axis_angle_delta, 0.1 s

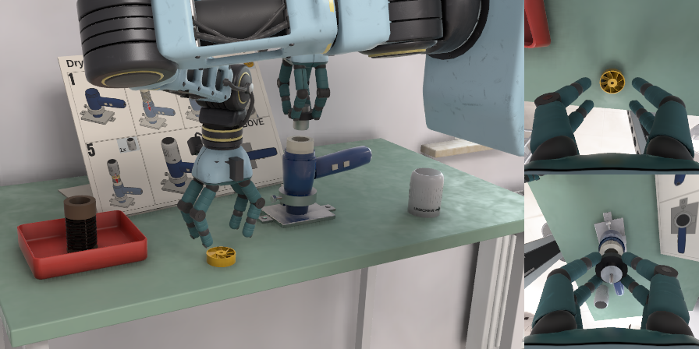R 476 40 196, 0 0 -100, 96 -27 0, 25, tips 19 -21 130, 19 21 130, -19 21 131, -19 -21 131. L 379 257 54, 0 0 -100, 0 -100 0, 53, tips 19 35 131, 19 -35 131, -19 -35 131, -19 35 131. Base. Camera -477 777 477, 78 -54 -32, -56 -83 3

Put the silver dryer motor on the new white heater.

right position: 0.0 -0.1 -1.0; gripper: 1.1; thumb: 0.0 0.8 -0.2; index: 0.0 -1.3 -0.4; middle: 0.0 -1.5 -0.5; ring: 0.0 1.3 -0.4
left position: 0.0 0.0 0.0; rotation: 0.75 0.66 -0.01 0.1; gripper: 5.3; thumb: 0.0 0.0 0.0; index: 0.0 0.0 0.0; middle: 0.0 0.0 0.0; ring: 0.0 0.0 0.0
base: 0.0 0.0 0.0
